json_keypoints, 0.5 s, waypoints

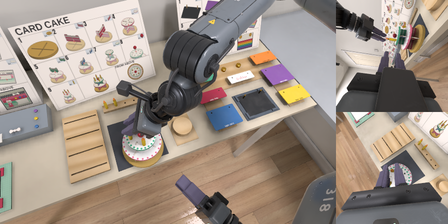R 441 -33 171, 47 35 -81, 61 -79 0, 18. L 243 -27 121, 100 -6 -1, -1 1 -100, 20. Base. Camera 231 82 646, 30 -41 -86, -75 -65 5
{"right": {"points": [384.9, -75.1, 267.7, 429.6, -17.7, 170.5, 452.5, -47.8, 170.6]}, "left": {"points": [122.8, -20.7, 121.7, 242.5, -27.2, 100.7, 242.7, -27.5, 141.2]}, "base": [0.0, 0.0, 0.000]}

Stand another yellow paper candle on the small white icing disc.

{"right": {"points": [477.5, -114.3, 257.9, 520.6, -54.5, 160.7, 547.1, -89.3, 160.9]}, "left": {"points": [122.6, -21.1, 121.6, 242.3, -27.6, 100.9, 242.5, -27.9, 140.8]}}
